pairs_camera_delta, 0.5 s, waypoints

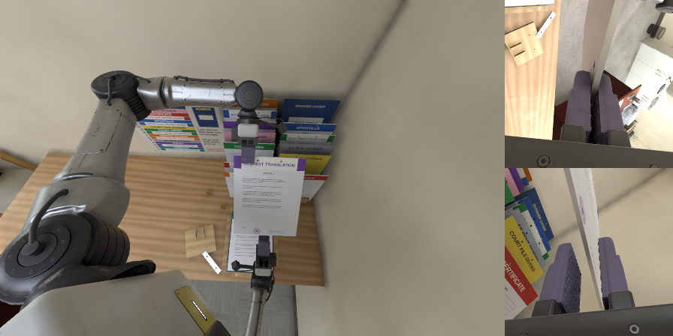R 41 261 593, 3 -96 -28, -4 28 -96, 20. L -13 -27 507, -4 95 30, -3 30 -95, 4. Base. Head 42 62. Camera 948, 0 -47 -88

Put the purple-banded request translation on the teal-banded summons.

R: position x=+1 y=-35 z=-11 rotation rx=+0.4 ry=-0.1 rz=+0.1 | L: position x=-1 y=+0 z=+0 rotation rx=-0.8 ry=+0.3 rz=-0.2 grip=-3 | base forward=+0 left=+0 turn_left=+0.0
